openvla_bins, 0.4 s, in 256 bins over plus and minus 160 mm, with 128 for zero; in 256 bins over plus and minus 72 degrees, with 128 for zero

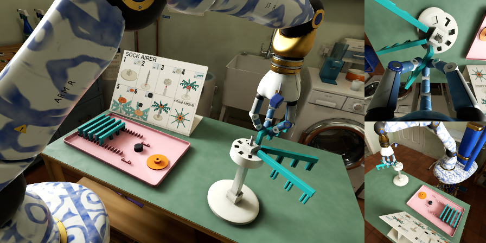R 213 17 518, -3 85 53, -56 -45 69, 5, tips 0 -15 146, 6 5 144, -7 5 144. Camera 514, 8 -85 -53

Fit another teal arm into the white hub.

127 133 132 128 126 128 12 128 129 126 128 128 128 127 128 128
